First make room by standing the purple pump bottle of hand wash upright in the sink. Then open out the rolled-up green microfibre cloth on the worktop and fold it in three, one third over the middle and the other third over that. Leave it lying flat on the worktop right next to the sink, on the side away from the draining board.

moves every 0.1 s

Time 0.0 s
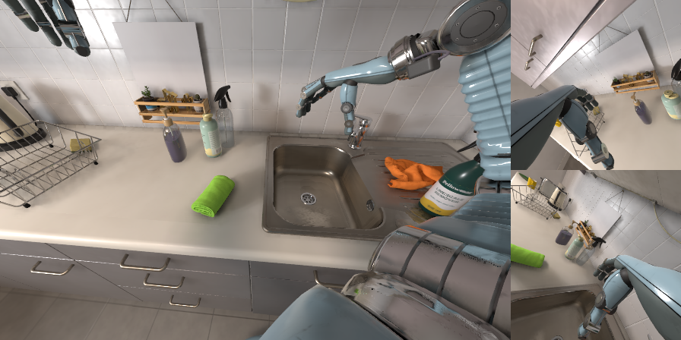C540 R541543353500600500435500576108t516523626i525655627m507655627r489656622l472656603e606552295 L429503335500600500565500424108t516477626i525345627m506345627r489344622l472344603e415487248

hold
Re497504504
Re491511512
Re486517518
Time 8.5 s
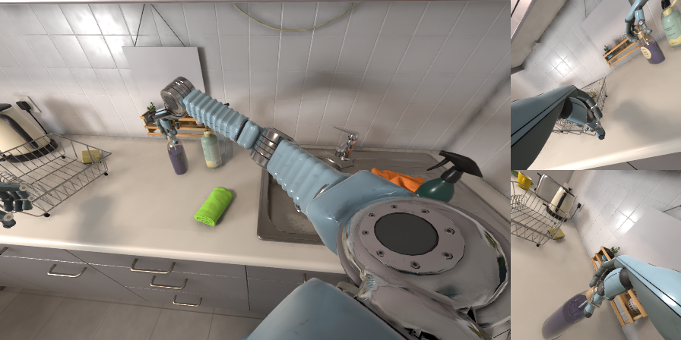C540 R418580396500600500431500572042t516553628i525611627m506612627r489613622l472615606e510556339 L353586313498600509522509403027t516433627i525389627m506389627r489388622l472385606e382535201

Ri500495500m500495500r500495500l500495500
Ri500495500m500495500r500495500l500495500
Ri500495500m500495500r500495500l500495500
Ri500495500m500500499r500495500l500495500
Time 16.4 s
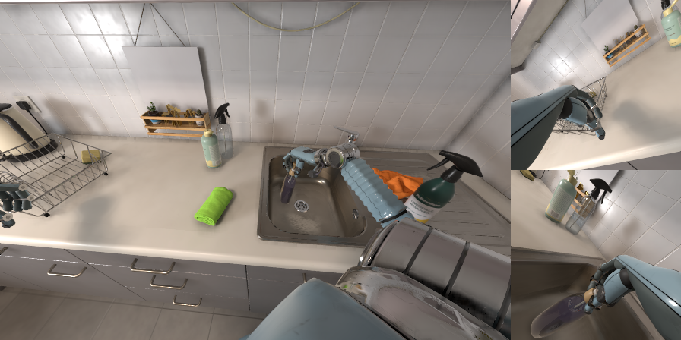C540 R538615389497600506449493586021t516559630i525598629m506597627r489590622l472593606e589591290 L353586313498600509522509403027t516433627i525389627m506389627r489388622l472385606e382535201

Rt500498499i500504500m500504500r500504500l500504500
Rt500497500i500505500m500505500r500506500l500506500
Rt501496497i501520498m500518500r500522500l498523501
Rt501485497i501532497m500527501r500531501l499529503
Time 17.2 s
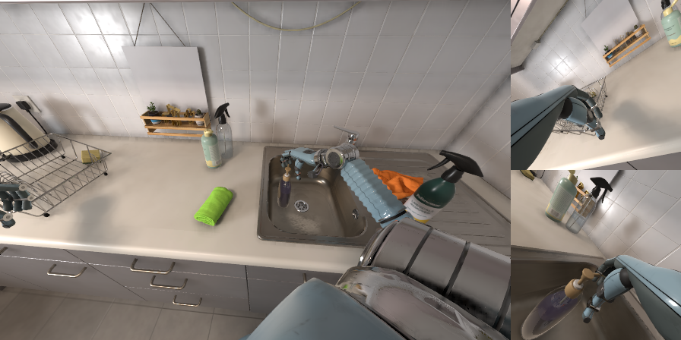C540 R538616389497600505449494586071t516545628i525633627m506632627r489633622l472633607e589591289 L353586313498600509522509403027t516433627i525389627m506389627r489388622l472385606e382535201

hold
R500491500t500501500
R500480500
R500466500
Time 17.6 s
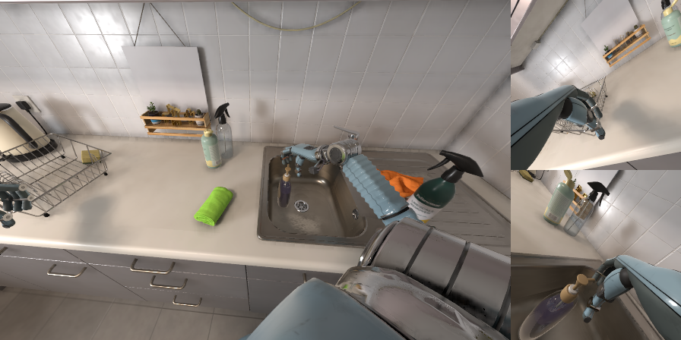C540 R538612389497600505449494586070t516545628i525633627m506632627r489633622l472635606e589589291 L353586313498600509522509403027t516433627i525389627m506389627r489388622l472385606e382535201

R500456499
R497451497
R492453494t500506500i500493500m500494500r500494500l500494500
R479465486t500512499i500487500m500488500r500488500l500488500
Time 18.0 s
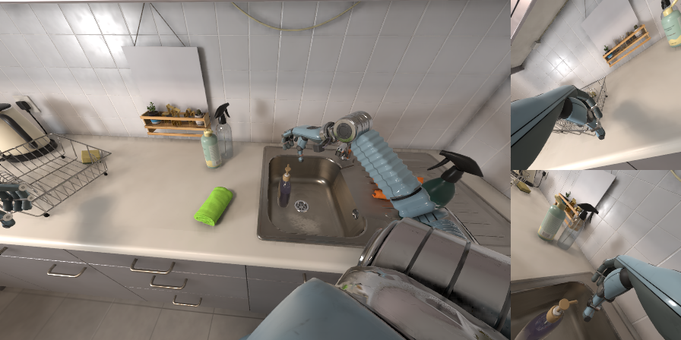C540 R536592388497600506449494586068t516547628i525631627m506631627r489632622l472634606e593581297 L353586313498600509522509403027t516433627i525389627m506389627r489388622l472385606e382535201

R465480478t500512499i500487500m500488500r500488500l500488500
R458491474t500512499i500488500m500488500r500488500l500488500
R457497472t500512499i500488500m500488500r500488500l500488500
R457500471500498500500t500510500i500489500m500489500r500489500l500490500
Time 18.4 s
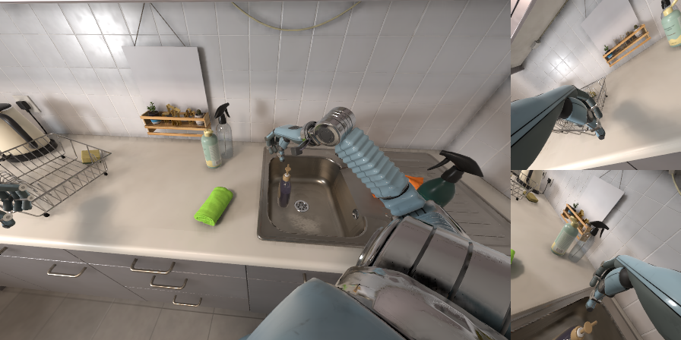C540 R517586375497600506449494586031t516565627i525612627m506613627r489614622l472615606e590581301 L353586313498600509522509403027t516433627i525389627m506389627r489388622l472385606e382535201

R457501471500496500500t500504500i500498500m500499500r500494500l500496500e485507512
R456503472500493501500t500500501i500497500m500497500r500497500l500498500
R456506472500490501500t500502501i500499500m500499500
R458509473499487500500t500507499i499495500m500497500
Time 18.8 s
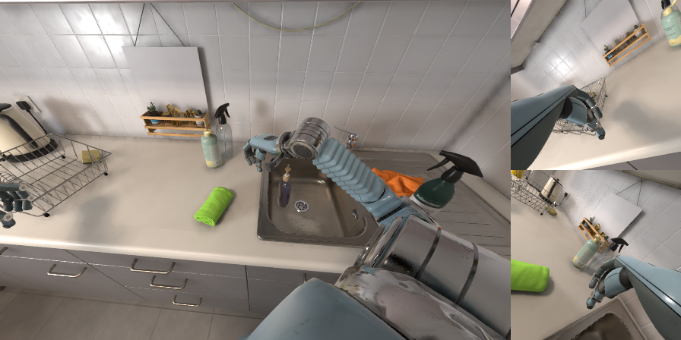C540 R497589363497600506439493579022t516570628i525609627m506609627r489609622l472612606e583584306 L353586313498600509522509403027t516433627i525389627m506389627r489388622l472385606e382535201

R461511474499484500500t500501500i500499500m500498500
R464512476500482501500t500500501m501500500
R466512477500481501500t500498501m500499500
R467512478499481501500t500501500
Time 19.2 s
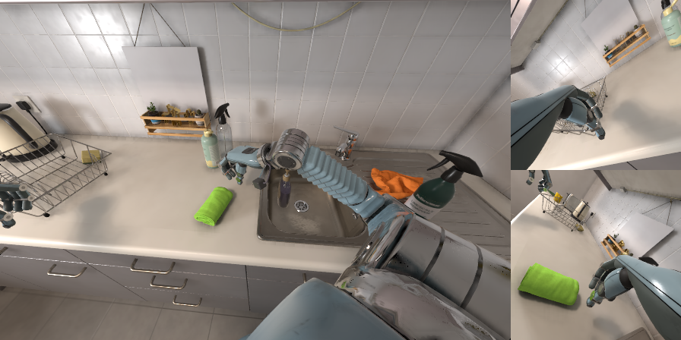C540 R481594352495600505420494560020t516572628i525608627m507608627r489609622l472612606e578586310 L353586313498600509522509403027t516433627i525389627m506389627r489388622l472385606e382535201

R468512480500482501500t500499499
R470512481500483501500
R472511482500484501500
R479508487500487501500
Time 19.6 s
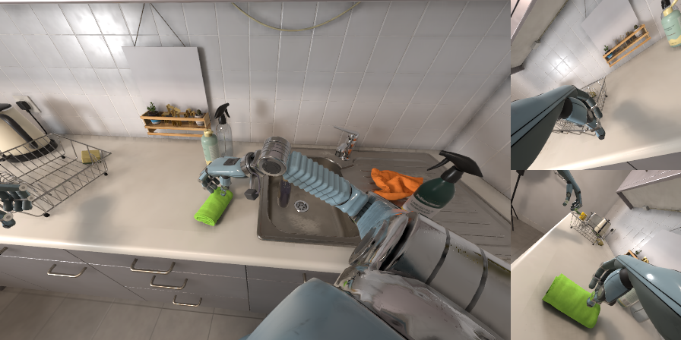C540 R468599344494600503408493539020t516571627i525608627m506608627r489609622l472612606e573587313 L353586313498600509522509403027t516433627i525389627m506389627r489388622l472385606e382535201

R486505491500492501500
R494503496499496500500
R498500499
R500500500
